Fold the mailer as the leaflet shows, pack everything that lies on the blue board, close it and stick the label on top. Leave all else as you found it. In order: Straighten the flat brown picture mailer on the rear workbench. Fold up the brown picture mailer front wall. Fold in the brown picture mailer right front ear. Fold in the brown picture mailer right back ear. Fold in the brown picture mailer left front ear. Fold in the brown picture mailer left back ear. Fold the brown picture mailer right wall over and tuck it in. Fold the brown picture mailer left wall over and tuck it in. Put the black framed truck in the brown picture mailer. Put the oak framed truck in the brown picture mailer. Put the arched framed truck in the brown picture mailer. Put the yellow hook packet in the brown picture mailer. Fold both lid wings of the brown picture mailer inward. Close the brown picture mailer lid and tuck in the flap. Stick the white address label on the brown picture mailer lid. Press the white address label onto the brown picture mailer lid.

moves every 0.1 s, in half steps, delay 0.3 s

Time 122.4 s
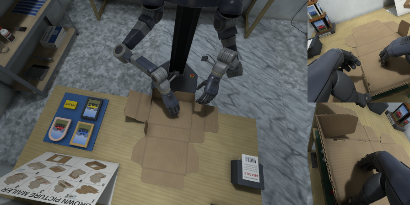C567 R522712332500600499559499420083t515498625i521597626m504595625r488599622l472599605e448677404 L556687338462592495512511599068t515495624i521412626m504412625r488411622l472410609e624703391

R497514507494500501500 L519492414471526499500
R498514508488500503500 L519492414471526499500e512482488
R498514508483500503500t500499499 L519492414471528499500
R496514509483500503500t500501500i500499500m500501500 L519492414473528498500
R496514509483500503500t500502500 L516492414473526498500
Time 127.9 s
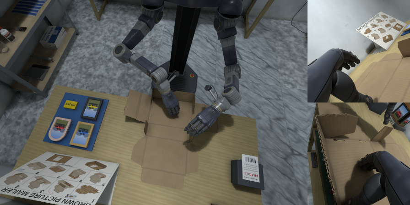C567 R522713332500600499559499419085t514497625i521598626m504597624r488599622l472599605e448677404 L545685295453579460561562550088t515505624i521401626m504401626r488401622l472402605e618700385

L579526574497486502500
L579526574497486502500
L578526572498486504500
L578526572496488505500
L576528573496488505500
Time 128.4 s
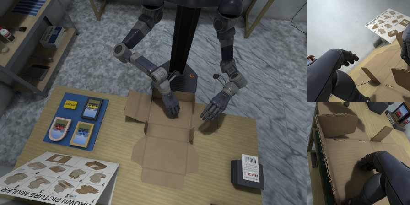C567 R522713332500600499559499419085t514497625i521598626m504597624r488599622l472599605e447676404 L566691315455575451551567555096t515512623i521395624m504394625r488393622l473398604e621717412

L573534575497488502500
L567542577498490501500
L552556576499492503500
L535570570
L517584555498498501500
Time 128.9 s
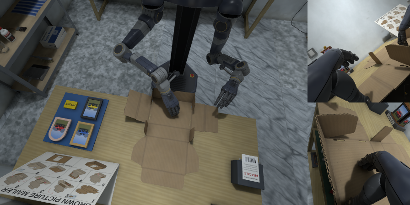C567 R522713332500600499559499419085t514497625i521598626m504597624r488599622l472599605e447676403 L588698335459570442541571557096t515512623i521395624m504394625r488393622l473398604e604726437

L505596536497496502500
L498604508495494503500e438482514
L492600484493492504500
L488564468491488505500
L485524460493486504500
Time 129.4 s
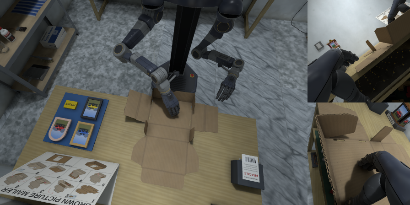C567 R522712332500600499559499419085t515497625i521598626m504597624r488599622l472599605e448676403 L596718351461567437535574557096t515512623i521395624m504394625r488393622l473398604e578724448

L483506456492484502500
L485498460492484502500
L492472475
L499446491498500501500
L505436497502516499500
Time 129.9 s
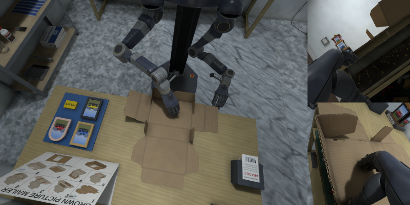C567 R522713332500600499559499419085t515497625i521598626m504597624r488599622l472599605e448676403 L593732342466561428526579555096t515512623i521395624m504394625r488393622l473398604e572722450

L507436496505530497500t500499500m500500499
L506440494509534495500
L500446493510536494500t500498501i500501501m500501500r500502500l499498499
L490448492508536493500
L484448489504536495500t500498501i500502501m500502501r500503500l499500500
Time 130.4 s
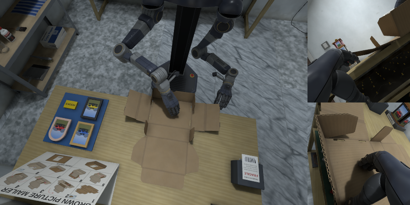C567 R522713332500600499559499419085t515497625i521598626m504597624r488599622l472599605e447676403 L593718338459562433532579553096t515512623i521395624m504395625r488393622l473398604e588726445

L476448487502538499500m500502500e605484446
L470448485500538500500t500498501i500501501m500503500r500502500l500501501e597476444
L467454485496536500500t500494502i500501501m500501500
L468462486493532500500t500491502i500502500
L501482497497506499500t500495501i500499500
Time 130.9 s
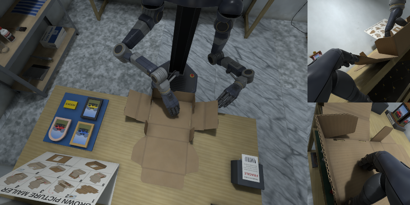C567 R522713332500600499559499419085t515497625i521598626m504597624r488599622l472599605e447676404 L589705336443567452551574543096t515509624i521399626m504396626r488397622l472399604e612725433

L540498509503480501500t500503499i500496499m500499500r500499500l500499499
L565492508504472502500t500508498i500492498r500498500l500498499
L569480503503478501500i500493498
L544484499
L513494499500496500500
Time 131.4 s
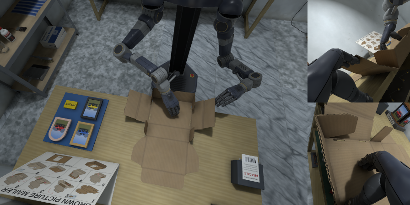C567 R522713332500600499559499419085t515497625i521598626m504597624r488599622l472599605e447676404 L588698334438567459557575535088t515503625i521403627m504397626r488398622l472399604e622721426

hold
hold
hold
hold
hold
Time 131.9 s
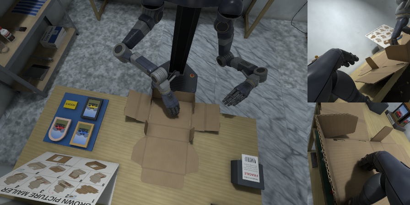C567 R522713332500600499559499419085t515497625i521598626m504597624r488599622l472599605e447676404 L598695334442567454552574542096t515509624i521396625m504397626r488396622l472397603e623721428

L497498502
hold
L498500501
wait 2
R498468504t500498500i500501500m500502501r500501500 L498454501t500490501i500508501m500508500r500507499l501506503e531484486
R498422504t501495499i500504499m500505501r500504500l500502499 L497408499t500486501i500512501m500511500r500511499l501509504
R500392504t500493499i500507499m500507501r500507500l499505498 L490396495499504494500i500512500m500511500r500511500l501509504
R502392508500504500500t500493499i500507499m500507500r500507500l499505497e504438479 L477408486496508489500t500491499i500509499m500512499r500512500l500507503
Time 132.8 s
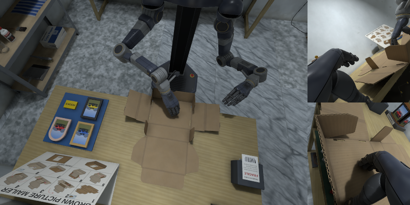C567 R521711333500600500559500419086t515496625i521598626m504598625r488599622l472599605e447675403 L598692334442567454552575542094t515507624i521398625m504398626r488398622l472398604e625720427

R511416510500516500500t500495499l500503498e504446484 L459446471494514483500t500491500i500509500m500512500r500513500l500510502
R520448514500528500500e511460484 L447486457493520474500t500488500i500511500m500512500r500512500l500516502
R526476517500536500500e517472483 L441506452491522470500t500488500i500512500m500512500r500512500l500514501
R527494519500538500500e522482482 L439510453491520470500t500491500i500511500m500512500r500512500l500511500
R526502520500538500500e522484482 L439510453491520470500t500491500i500512500m500511500r500511500l500509500
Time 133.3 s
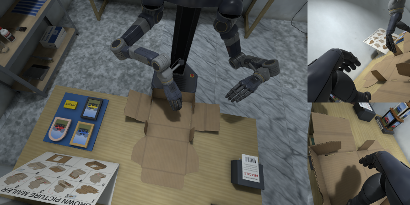C567 R523688334500600500552500415096t515488623i521604625m504606625r488607622l472602604e448663399 L592674329446572457563569535060t515491625i521415626m504416625r488416621l473413609e638709414

R526502520500538500500 L437510454491520470500t500492500i500505500m500505500r500505500l500503500
R527504519500538500500 L437512454491520470500t500497500i500505500m500503500r500503500l500503500
R527504519500538500500 L439510453491522470500
R526510520500538500500 L440510454491522470500t500495498i500505499m500503499e468436435
R526520520500536500500 L438510455491520470500t500499500i500501500m500501500e461434439
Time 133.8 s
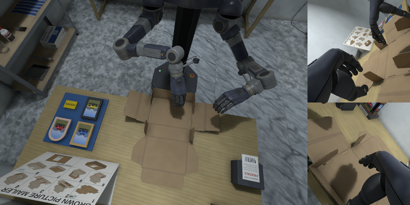C567 R531687339500600500515500401096t515488623i521604625m504606625r488607622l473602604e456656393 L574677313462584461588546513030t515475625i521430626m504431625r488431622l472428610e638692391

R522550517500528500500 L437512454491520470500t500498500e451436441
R514580512500520500500 L437512454491520470500e440438443
R504590507500510500500 L437512454491520470500e430436446
R499582503 L439518453492520472500e423436453
R498562504 L450536451494516478500
